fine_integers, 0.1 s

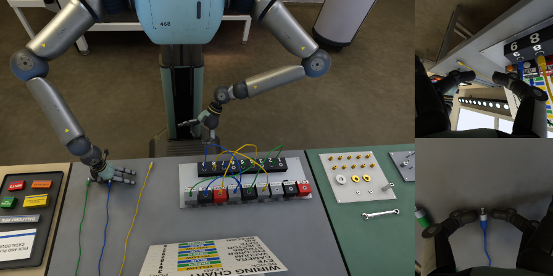R 475 -340 0, 0 5 -100, -1 100 5, 19, tips 0 -19 128, 23 103 129, 0 18 130, -23 103 129. L 352 50 112, 39 -46 -80, 73 68 -4, 25, tips 0 22 129, 23 -101 131, 0 -20 130, -23 -102 129. Base. Camera 974 -15 1049, -56 10 -83, 10 99 5
47488,-33956,10,-230,31395,836,1886,0,-1882,12784,2303,10256,12904,0,1774,13038,-2303,10269,12915,35181,5018,11230,9934,23387,-3790,2485,0,2218,12891,2303,-10084,13081,0,-2037,13005,-2303,-10233,12915,0,0,0

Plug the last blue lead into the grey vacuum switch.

47466,-33905,-54,-237,31393,878,1300,0,-1728,12887,2303,10265,12888,0,1274,13039,-2303,10265,12923,35177,5020,11245,9935,23387,-3789,2476,0,2273,12899,2303,-10331,12919,0,-2091,13022,-2303,-10261,12890,5,-7,-3
